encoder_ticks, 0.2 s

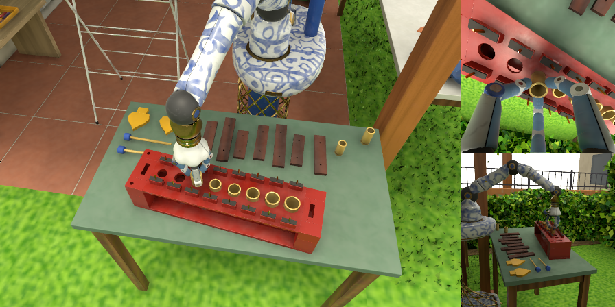R joints 9 51 -12 72 12 58 -105, 612 -152 161, 0 2 -100, 13 99 2, 27, tips 0 -21 146, 19 11 146, -18 11 146. Torso joints 589. Base. Camera 1091 16 901, -60 -9 -79, -15 99 0
2152,2626,1915,2871,2184,2713,850,27,0,-21,146,19,11,146,-18,11,146,589,0,0,2048

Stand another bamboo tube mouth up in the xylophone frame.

2154,2640,1919,2876,2185,2692,848,12,0,-12,142,7,5,140,-6,5,141,589,0,0,2048
